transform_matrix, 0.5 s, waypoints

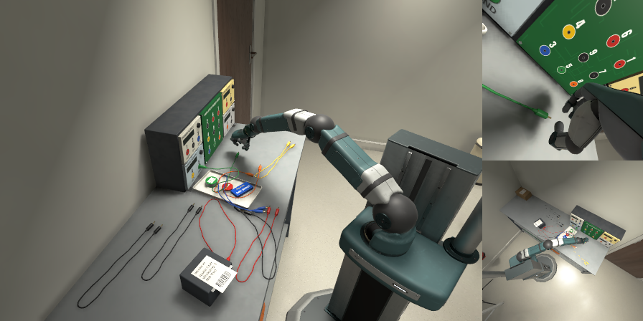R -49 -777 44, -25 -13 -96, 17 -98 9, 12, tips 18 28 106, 17 66 108, 7 43 73. Base. Camera 789 153 857, -55 -60 -58, -74 67 0
matrix: 0.951 0.173 -0.254 -0.049 0.143 -0.981 -0.132 -0.777 -0.272 0.089 -0.958 0.044; gripper: 0.012; thumb: 0.018 0.028 0.106; index: 0.017 0.066 0.108; middle: 0.007 0.043 0.073
base: 0.000 0.000 0.000

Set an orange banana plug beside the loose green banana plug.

matrix: 0.941 -0.316 0.120 -0.008 -0.281 -0.929 -0.242 -0.709 0.188 0.194 -0.963 0.058; thumb: 0.017 0.028 0.106; index: 0.017 0.066 0.107; middle: 0.007 0.044 0.073
